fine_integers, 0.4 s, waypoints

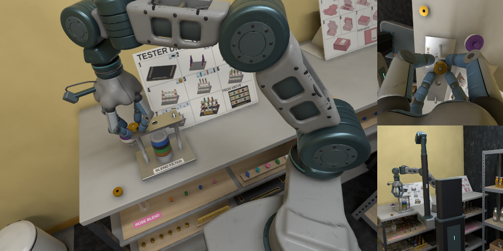R 399 315 183, 0 0 -100, 88 -47 0, 37, tips 0 -28 157, 28 0 158, 0 28 157, -28 0 157. Base. Camera -35 208 553, 72 -7 -69, -20 -97 -11
39903,31500,18294,26957,16087,17,3698,0,-2757,15706,2782,0,15775,0,2841,15738,-2840,0,15750,0,0,0

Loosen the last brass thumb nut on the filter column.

39903,31500,18094,29671,10233,7,2192,0,-2061,15764,1980,0,15768,0,1958,15728,-2053,0,15735,9,0,-4
